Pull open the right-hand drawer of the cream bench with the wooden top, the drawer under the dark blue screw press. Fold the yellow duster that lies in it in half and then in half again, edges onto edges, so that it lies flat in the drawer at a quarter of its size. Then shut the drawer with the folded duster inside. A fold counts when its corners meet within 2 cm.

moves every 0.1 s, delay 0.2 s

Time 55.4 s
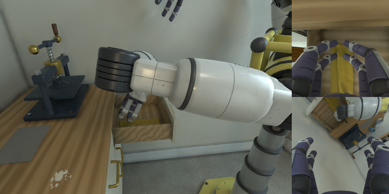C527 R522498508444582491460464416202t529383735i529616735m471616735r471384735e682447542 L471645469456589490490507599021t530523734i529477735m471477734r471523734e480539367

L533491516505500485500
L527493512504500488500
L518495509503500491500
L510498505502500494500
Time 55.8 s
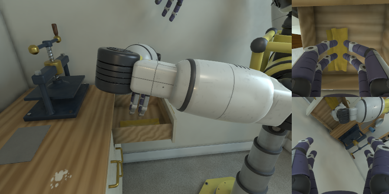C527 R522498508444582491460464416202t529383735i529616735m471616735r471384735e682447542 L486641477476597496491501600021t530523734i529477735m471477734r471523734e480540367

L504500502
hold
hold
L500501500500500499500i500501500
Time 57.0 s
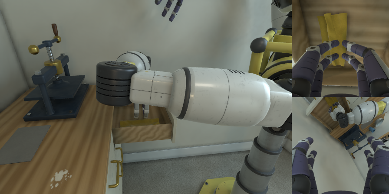C527 R521498508444582491460464416202t529383735i529616735m471616735r471384735e682447542 L489657480499600495488505599006t530516735i529485735m471483735r471516735e478552369

L499512496501500500500
L501510497
L501506498
L500502499i500499500
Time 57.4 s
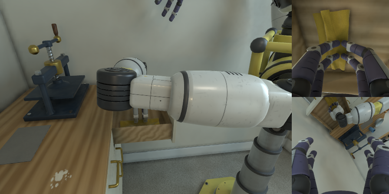C527 R522498508444582491460464416202t529383735i529616735m471616735r471384735e682447542 L489662479501600495488505599003t530515735i529486734m471485735r471515735e478555367

hold
hold
L500502499500500500500t500514500i500488500m500487500r500513500
L499502499501500500500t500529499i500476500m500471499r500529499
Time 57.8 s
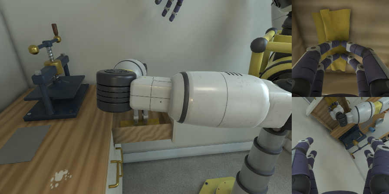C527 R522498508444582491460464416202t529383735i529616735m471616735r471384735e682447542 L489663479500600496488504599004t530515734i529485734m471485735r471515735e478555367

L498502499t500541498i500466500m500455498r500545498
L498502500501500500500t500551496i500463500m500447495r500554496
L499502500t500541496m500469498r500545495
L499502500t500526497i500483500m500493501r500531496
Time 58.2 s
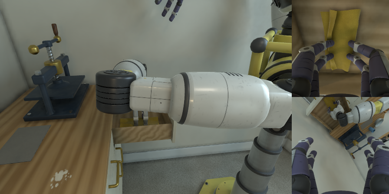C527 R522498508444582491460464416202t529383735i529616735m471616735r471384735e682447542 L488663478500600498488502599092t530566732i529448734m471435732r471564732e478556365

L499501500t500503502i500501500m500503503r500510500
L498500500501500500500t500487504i500511499m500508502r500486504
Lt500481504i500516499m500510501r500475505
L498500499t500485502i500512499m500510500r500476503
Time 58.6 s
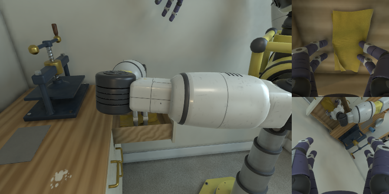C527 R522498508444582491460464416202t529383735i529616735m471616735r471384735e682447542 L488663479500600498488502599106t530576732i529444734m471434734r471580731e478556365

Lt500492500i500508499r500484501
L498502498t500492500i500508499m500508499r500488500
Li500505500m500505500
L499501499r500495500
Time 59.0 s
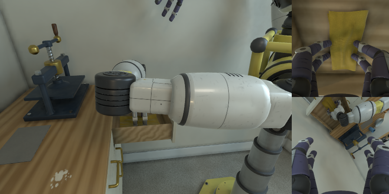C527 R522498508444582491460464416202t529383735i529616735m471616735r471384735e682447542 L487663478500600499488501599077t530560734i529457733m471445734r471557733e478556364

L499501500t500497500i500502501m500502500
L498501500m500501500r500498501
L498501499i500501501
hold
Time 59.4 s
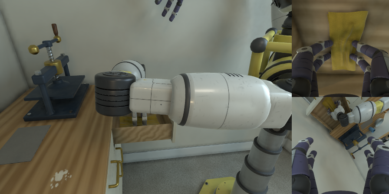C527 R522498508444582491460464416202t529383735i529616735m471616735r471384735e682447542 L487663478500600499488501599068t530554734i529460734m471448734r471553734e478556364

L499502499
hold
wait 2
L500495499500500501500
L500488499
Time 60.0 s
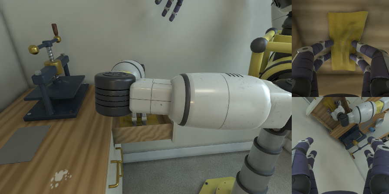C527 R522498508444582491460464416202t529383735i529616735m471616735r471384735e682447542 L486663478501600499488501599068t530554734i529461734m471448734r471552734e478556363

L500478500500501501500
L500471502500503502500t500507500i500478500m500491500r500509500
L498466503500507505500m500491500e502479501
L498466503499510508500i500482500m500492501e503474504
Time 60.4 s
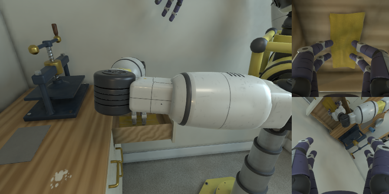C527 R521498508444582491460464416202t529383735i529616735m471616735r471384735e682447542 L486655478499600500490499600073t530555734i529457734m471447734r471553734e478552362

L498467503499510508500
L499470503499510507500
L499479502499507505500
L499487502500504504500
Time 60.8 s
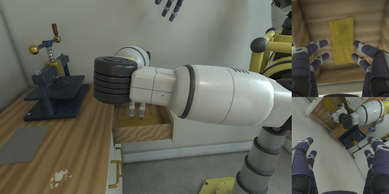C527 R522498508444582491460463416202t529383735i529616735m471616735r471384735e682447542 L485641479488599501505500600096t530561734i529439734m471439735r471560734e479543362

L499494500500502502500
hold
hold
hold
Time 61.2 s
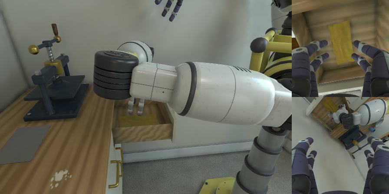C527 R522498508444582491460464416202t529383735i529616735m471616735r471384735e682447542 L484637480484599502509500600096t530561734i529439734m471439735r471560734e479541362

L500502501499503499500t500494501i500506500m500506500r500494500
L501503501499507499500t500488501i500512500m500512500r500488500
L501505501499511499500t500488500i500512500m500512500r500488500
L501506501499514499500t500488500i500512500m500512500r500488500
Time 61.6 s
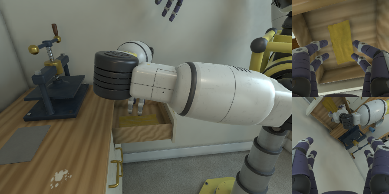C527 R522498508444582491460464416202t529383735i529616735m471616735r471384735e682447542 L484638480485599502516501599080t530552735i529447734m471446735r471553734e479542363

L501507501499516498500t500487500i500512500m500512500r500488500
L501508501499518498500t500488500i500512500m500513500r500488500
L501508502499518498500t500499500i500502500m500503500r500498500
L501508502499518499500t500496499i500506499m500507499r500494499e500502501
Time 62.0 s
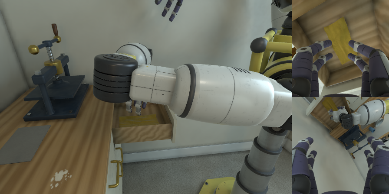C527 R522498508444582491460464416202t529383735i529616735m471616735r471384735e682447542 L485641480488599503540502591051t530537735i529461734m471461735r471539734e479544362

L502507502498518499500t500498500i500501500m500502500r500499500
L502507502498518498500t500494499i500506499m500506499r500494499
L501508502499518498500t500499500i500503500m500502500r500498500
L501509501499518498500t500498500m500504500r500497500
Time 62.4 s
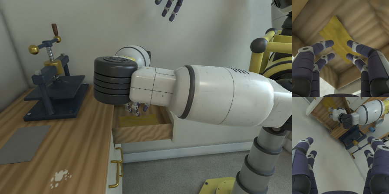C527 R522498508444582491460464416202t529383735i529616735m471616735r471384735e682448542 L486644482492600503564503577045t530534734i529464734m471465734r471536734e479546363

L501508501499518499500t500501501i500499501m500499501r500501501
L501507502499518499500t500498499i500503499m500504499r500497499
L501507502499518498500t500501500i500500501m500499500r500500501
L501508502498518498500
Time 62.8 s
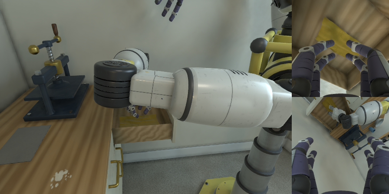C527 R522498508444582491460464416202t529383735i529616735m471616735r471384735e682448542 L486647482494600503580503559044t530534734i529465734m471466735r471535734e478549363

L501508502498518498500i500499501r500501501e500502505
L502508502499518499500
L501507502499518499500
L501509501498517499500
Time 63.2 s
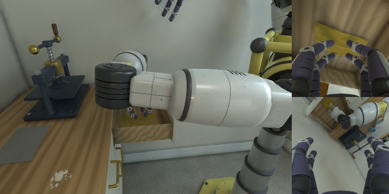C527 R522498508444582491460464416202t529383735i529616735m471616735r471384735e682447542 L487650483498600502594501535044t530535734i529465735m471466734r471535735e478550365

L501513502499515499500
L502517502499511499500
L501519500500506499500
L500518500500502500500
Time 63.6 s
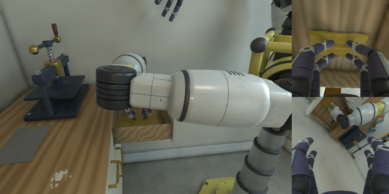C527 R522498508444582491460464416202t529383735i529616735m471616735r471384735e682447542 L488656483500600500599500513044t530535734i529465735m471466734r471535735e478554367

L499516499
L500513500
L500507500
hold
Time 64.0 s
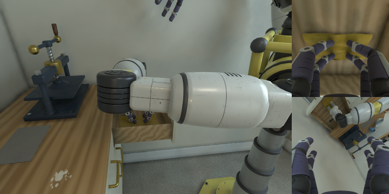C527 R522498508444582491460464416202t529383735i529616735m471616735r471384735e682447542 L488663483500600500599500512044t530535734i529465735m471466734r471535735e478557368

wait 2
Lt500496500i500505500m500505500r500495500
hold
Lt500496500i500505500r500495500
Lt500496500i500505500m500505500r500495500
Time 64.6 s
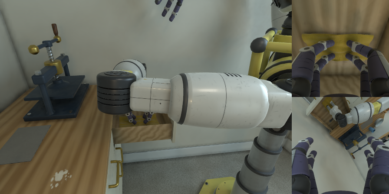C527 R522498508444582491460464416202t529383735i529616735m471616735r471384735e682447542 L488663483500600500599500512040t530533734i529467735m471468734r471533735e478557368

Lt500496500i500505500m500505500r500495500
Lt500496500i500505500r500495500
Lt500496500i500505500m500505500r500495500
Lt500496500i500505500m500505500r500495500
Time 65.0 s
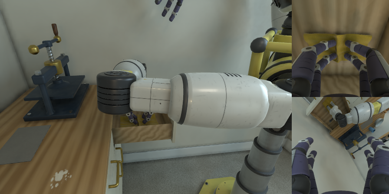C527 R522498508444582491460464416202t529383735i529616735m471616735r471384735e682447542 L488663483500600500599500512029t530528734i529473734m471474734r471527734e478557368

Lt500496500i500505500m500505500r500495500
Lt500496500i500505500m500505500r500495500
Lt500496500i500505500m500505500r500495500
Lt500496500i500505500m500505500r500495500
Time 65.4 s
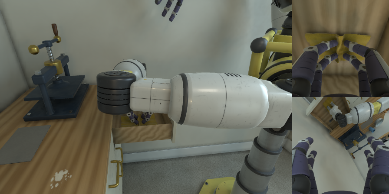C527 R522498508444582491460464416202t529383735i529616735m471616735r471384735e682447542 L488663483500600500599500512019t530523734i529479734m471479734r471521734e478557368

Lt500496500i500505500m500505500r500495500
Lt500496500i500505500m500505500r500495500
Lt500496500i500505500m500505500r500495500
Lt500496500i500505500m500505500r500495500
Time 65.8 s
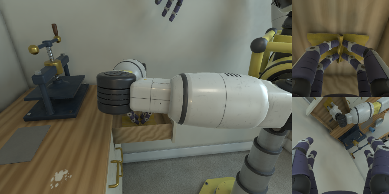C527 R522498508444582491460464416202t529383735i529616735m471616735r471384735e682447542 L488663483500600500599500512008t530518734i529484734m471484735r471516734e478557368

Lt500496500i500505500m500505500r500495500
Lt500495500i500505500m500506500r500495500
Lt500495500i500506499m500502499r500498499
Lt500498499i500503498m500504498r500496498
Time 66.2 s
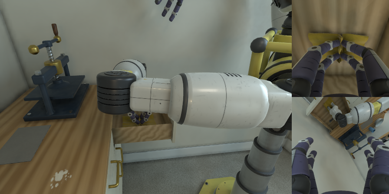C527 R522498508444582491460464416202t529383735i529616735m471616735r471384735e682447542 L488662483500600500599500512001t530514735i529487736m471487736r471513736e478557368

Lt500495497i500509496m500509496r500491496
Lt500492496i500513495m500513495r500487495
Lt500491497i500514495m500514495r500486495
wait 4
L500494500
L500484500
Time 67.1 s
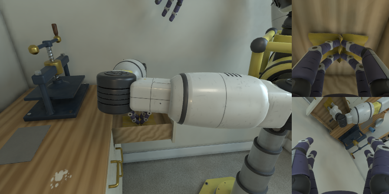C527 R522498508444582491460464416202t529383735i529616735m471616735r471384735e682447542 L488662483500600500599500512001t530514735i529488736m471487736r471512736e478557368

L500473500e501484499
L501466500500500499500
L502463501500500496500
L505464501500499492500
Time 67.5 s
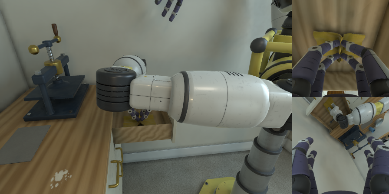C527 R522498508444582491460463416202t529383735i529616735m471616735r471384735e682447542 L488653483500600500599500512001t530514735i529488736m471487736r471512736e478552367

L507464503500499489500
L511466504501500487500
L519475508501500486500
L527488512501500486500e500506508
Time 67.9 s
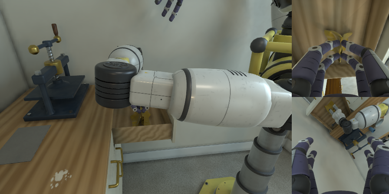C527 R522498508444582491460464416202t529383735i529616735m471616735r471384735e682447542 L491637484513599502598486512001t530514735i529488736m471487736r471513736e478549365

L533498515501500486500e500510512
L535502516501500487500e500513512
L535504516501500487500e500517512
L533503516501500487500e501516512
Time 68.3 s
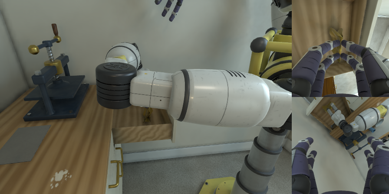C527 R522498508444582491460464416202t529383735i529616735m471616735r471384735e682447542 L507634491534594504593466511001t530514736i529488736m471487736r471513736e478553369

Re499501500 L526503512501500489500
L519503508501500492500e500511505
L510498505e499508501
Le500507499
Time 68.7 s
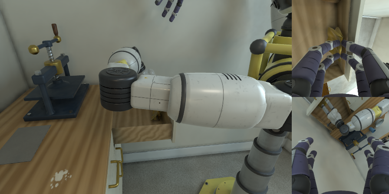C527 R521498508444582491460464416202t529383735i529616735m471616735r471384735e682447542 L517635496546589505588454511001t530514736i529488736m471487736r471513736e479557374

hold
hold
hold
hold
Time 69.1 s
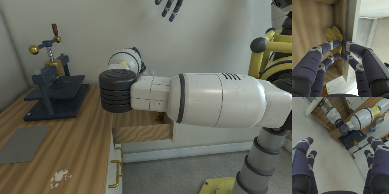C527 R521498508444582491460464416202t529383735i529616735m471616735r471384735e682447542 L518635496546588505588453511001t530514736i529488736m471487736r471513736e478559374

hold
hold
hold
hold
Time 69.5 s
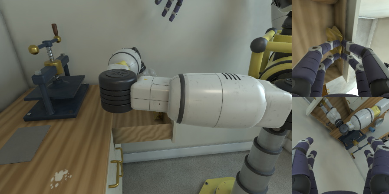C527 R522498508444582491460464416202t529383735i529616735m471616735r471384735e682447542 L518635496546588506588453511001t530514736i529488736m471487736r471513736e478559374

hold
L495505500
L489510499500500502500
L482511498500500503500
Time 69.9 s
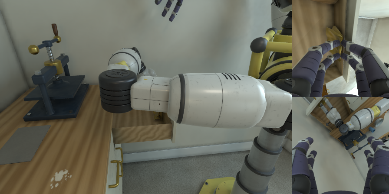C527 R522498508444582491460464416202t529383735i529616735m471616735r471384735e682447542 L516636496546589506588454511001t530514736i529488736m471487736r471513736e478559374

L477508498500500505500
L474506497499499506500
L474506497499500506500
L473507497499500507500
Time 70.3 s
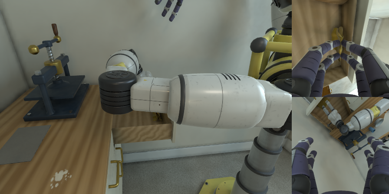C527 R522498508444582491460464416202t529383735i529616735m471616735r471384735e682447542 L507640495540591505591459512001t530514736i529488736m471487736r471513736e478559373

L473508497499500507500
L474509497499500508500
L475510498499500508500e501493500
Re499501500 L476511498500500508500
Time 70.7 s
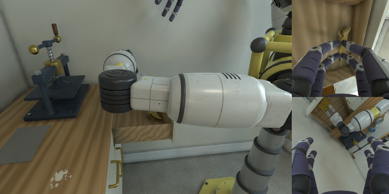C527 R521498508444582491460464416202t529383735i529616735m471616735r471384735e682447542 L495644493532595504594468512001t530514736i529488736m471487736r471513736e478558373

L477514497499500508500e500498499
L477512498500500509500e500497500
Re499500500 L480518497499500508500e500502501
L479518498499500508500
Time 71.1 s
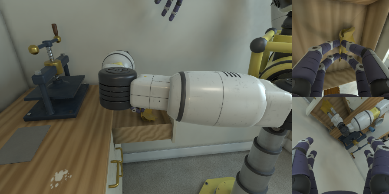C527 R522498508444582491460464416202t529383735i529616735m471616735r471384735e682448542 L485650492521598503597479512001t530514736i529488736m471487736r471512736e478556373

L479515498500500508500
L481517497499500508500
L482517498499500508500
L484515499500500506500
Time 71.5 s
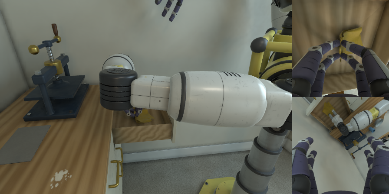C527 R522498508444582491460464416202t529383735i529616735m471616735r471384735e682447542 L475657491511599501599489512001t530514736i529488736m471487736r471512736e479557374

L488511498500500505500
L493507498
L498503500500500502500
hold
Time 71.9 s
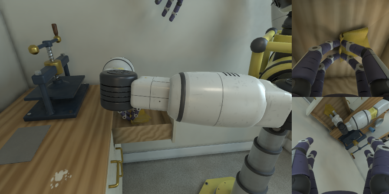C527 R522498508444582491460464416202t529383735i529616735m471616735r471384735e682447542 L471661490506600500599494512001t530514736i529488736m471487736r471512736e479558374

hold
hold
hold
L502497499501497501500
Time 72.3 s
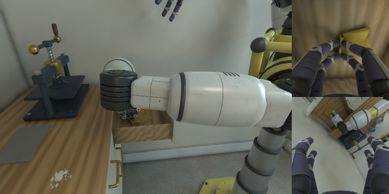C527 R522498508444582491460464416202t529383735i529616735m471616735r471384735e682447542 L471661490505600500599495512001t530514736i529488736m471487736r471512736e479558374

L505494499502494503500
L507490498504492505500
L509487498505490506500
L510485498505488506500
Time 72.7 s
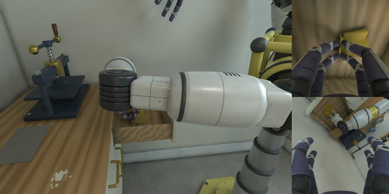C527 R522498508444582491460463416202t529383735i529616735m471616735r471384735e682447542 L473658490499600504598500521001t530514736i529488736m471487736r471512736e478556371

L511485498505487506500
L511486497505488506500
L511485498505488506500
L510485498504488506500e501486494
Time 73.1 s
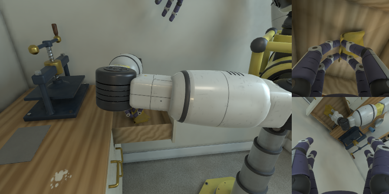C527 R521498508444582491460463416202t529383735i529616735m471616735r471384735e682447542 L476652490489599510593506537001t529514735i529488736m471487736r471512736e478552365

L510486498504488506500
L510486496504488506500
L509487494504488506500
L509487494505488506500
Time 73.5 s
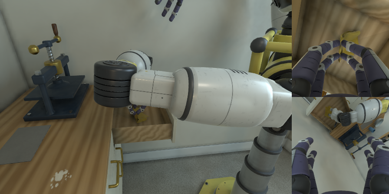C527 R522498508444582491460463416202t529383735i529616735m471616735r471384735e682447542 L480646489477596514583512554001t529514735i529488736m471487736r471512736e479547362

L509489493505487507500
L508488493504487507500
L508488493504488507500
L508488493504488506500
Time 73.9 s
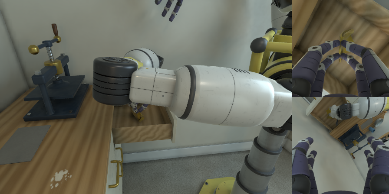C527 R522498508444582491460463416202t529383735i529616735m471616735r471384735e682447542 L483640486463591516568515572001t529514735i529488736m471487736r471512736e479544361

L508489492504488506500
L508489493504488507500
L509489493504487507500
L509488493503487507500e503491519
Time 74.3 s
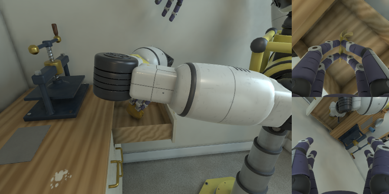C527 R521498508444582491460464416202t529383735i529616735m471616735r471384735e682447542 L486635483453587515555515582001t529514735i529488736m471487736r471512736e479542363

L508488493503487507500e504489521
L508489493504487507500
L507492492504487507500
L507494490504487507500
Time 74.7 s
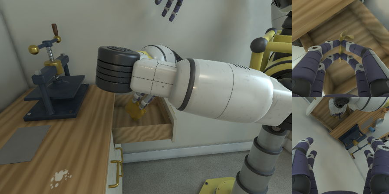C527 R522498508444582491460464416202t529383735i529616735m471616735r471384735e682447542 L490629479440580511534513593001t529514735i529488736m471487736r471512736e480538370

L506495490503487507500
L506495489503487507500e507488525
L505496489503487507500e511478528
L505495489504487507500e514473529
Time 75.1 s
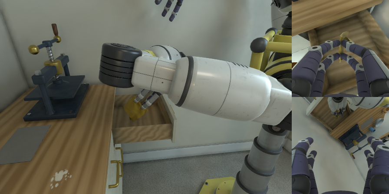C527 R521498508444582491460464416202t529383735i529616735m471616735r471384735e682447542 L492627475433574505518510598001t529514735i529488736m471487736r471512736e482537378

L505496489504487507500e515472529
L505495489504487507500e516473529
L505496489503488506500e516476527
L504497491502490504500e515480523
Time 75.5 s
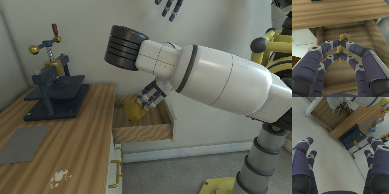C527 R522498508444582491460464416202t529383735i529616735m471616735r471384735e682447542 L494625469424565496497502600001t529514735i529488736m471487736r471512736e487526388

L503497494501493503500e511485517
L501498498500496501500e506493509
Le503498505
hold
